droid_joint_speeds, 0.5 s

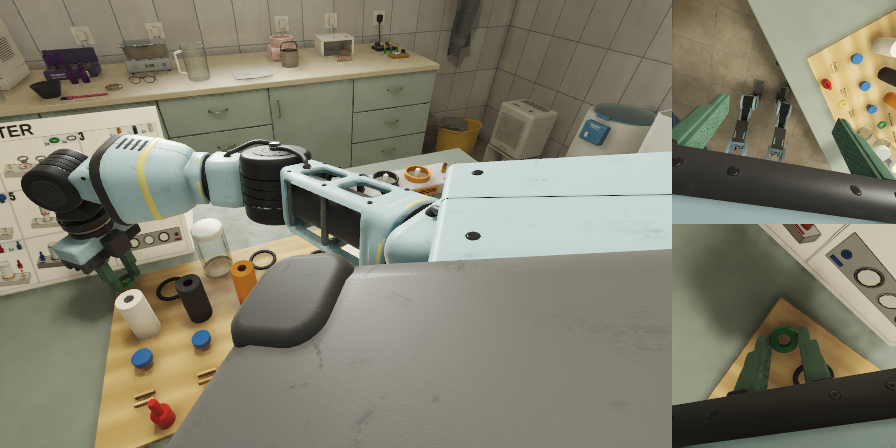R joints 99 35 -73 59 76 -91 22, 632 -326 38, -1 0 -100, 2 -100 0, 29. L joints 126 3 -67 84 -80 114 -94, 431 -34 318, 0 0 -100, 0 -100 0, 110. Torso joints 432. Base. Head -70 40. Camera 130 -80 502, 26 -72 -64, -94 -34 0

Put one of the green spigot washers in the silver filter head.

[0.23, 0.28, 0.05, 0.30, 0.15, -0.30, 0.03, 0.78, 0.00, 0.00, 0.00, 0.00, 0.00, 0.00, 0.00, 0.00, 0.001, 0.000, 0.000, 0.000, 0.00, 0.00]
